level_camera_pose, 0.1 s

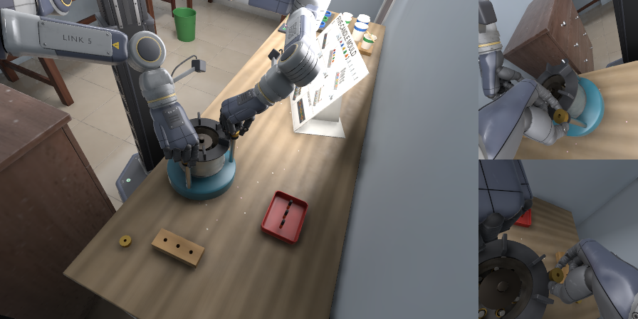R -78 481 389, 0 100 0, 57 0 -82, 10, tips 15 30 124, 15 65 125, 7 45 63, -10 43 56, -22 42 51. L 34 480 487, 0 100 0, 100 0 7, 11, tips 15 -29 124, 15 -64 126, 7 -45 62, -10 -43 56, -22 -42 51. Base. Camera 649, 8 77 63, 100 -10 0
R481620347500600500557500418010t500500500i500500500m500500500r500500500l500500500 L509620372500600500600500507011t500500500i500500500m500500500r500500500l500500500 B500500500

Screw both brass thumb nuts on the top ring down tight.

R481620347500600500521500402000t503520493i503480493 L509620372500600500595500469000t501481494i503521492m500501501l501500500
